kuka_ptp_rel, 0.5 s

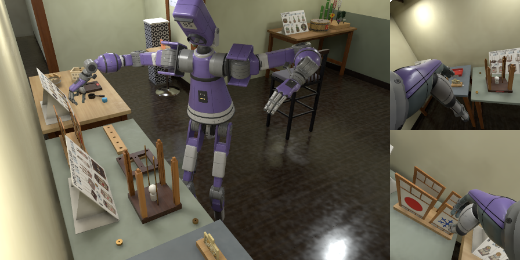R joints 126 123 -107 83 76 -55 2, 188 -725 290, 0 0 -100, 77 -64 -1, 25, tips 15 27 124, 24 67 126, 6 67 126, -10 40 66. L joints 86 125 -67 119 140 -51 -23, 288 400 490, 17 -38 -91, -95 20 -26, 96, tips 15 12 123, 21 -106 124, 4 -106 125, -13 -107 122. Torso joints 519. Base. Camera 1526 549 1095, -80 -32 -51, -37 93 -2

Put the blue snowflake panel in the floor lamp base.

R: PTP_REL {A1 2.08, A2 -6.12, A3 -2.20, A4 -11.81, A5 4.99, A6 1.34, A7 -6.80}
R: GRIP(24.5)
L: PTP_REL {A1 -0.02, A2 0.03, A3 0.07, A4 0.11, A5 -0.03, A6 0.05, A7 0.09}
